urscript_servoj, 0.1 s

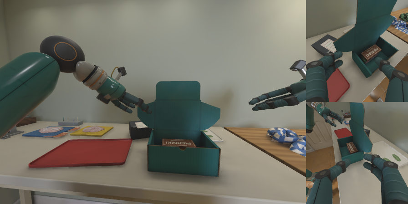R joints 44 47 10 76 98 -92 35, 550 -300 215, 31 83 -46, 94 -35 0, 30, tips 0 -24 146, 12 23 147, -12 23 147. L joints 46 27 -9 113 45 -85 95, 555 99 197, 63 -51 -59, -62 -79 3, 78, tips 0 53 146, 12 -42 147, -12 -43 147. Torso joints 485. Base. Camera 200 9 256, 99 9 -9, 9 -100 0
servoj([0.7735, 0.8232, 0.1725, 1.3317, 1.7076, -1.6139, 0.6076]) # right
rq_move(194) # right
set_thumb([0.000, -0.024, 0.146]) # right
set_index([0.012, 0.023, 0.147]) # right
set_middle([-0.012, 0.023, 0.147]) # right
servoj([0.7966, 0.4780, -0.1527, 1.9803, 0.7914, -1.4772, 1.6638]) # left
rq_move(97) # left
set_thumb([0.000, 0.053, 0.146]) # left
set_index([0.012, -0.042, 0.147]) # left
set_middle([-0.012, -0.043, 0.147]) # left
set_torso([0.485])
set_base([0.000, 0.000, 0.0000])

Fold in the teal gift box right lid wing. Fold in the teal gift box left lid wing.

servoj([0.8798, 0.7885, 0.1191, 1.1596, 1.6861, -1.6213, 0.5049]) # right
servoj([0.7812, 0.5644, -0.0214, 1.7936, 1.1438, -1.3982, 1.2925]) # left
rq_move(135) # left
set_thumb([0.000, 0.044, 0.146]) # left
set_index([0.012, -0.030, 0.147]) # left
set_middle([-0.012, -0.031, 0.147]) # left
